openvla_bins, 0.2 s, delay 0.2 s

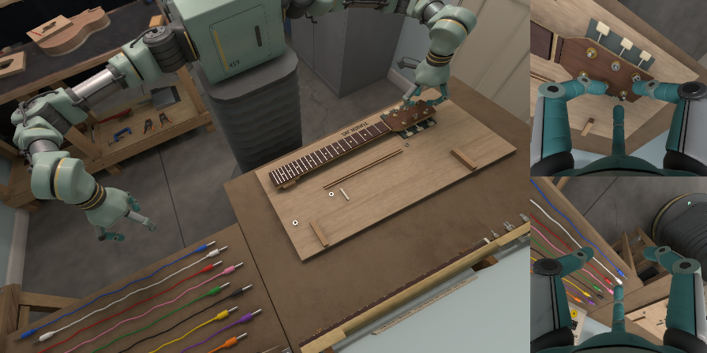R -346 126 672, 16 52 84, 69 -67 28, 80, tips 0 -48 147, 42 24 147, -42 24 147. L 502 -245 824, 16 52 84, 11 -86 50, 40, tips 0 29 134, 24 -14 133, -24 -14 133. Base. Camera 739, -16 -52 -84

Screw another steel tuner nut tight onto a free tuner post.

128 128 128 128 128 128 143 128 128 128 128 128 128 128 128 128 131 123 131 122 110 99 38 128 124 128 129 128 128 128 128 128 128 128 128
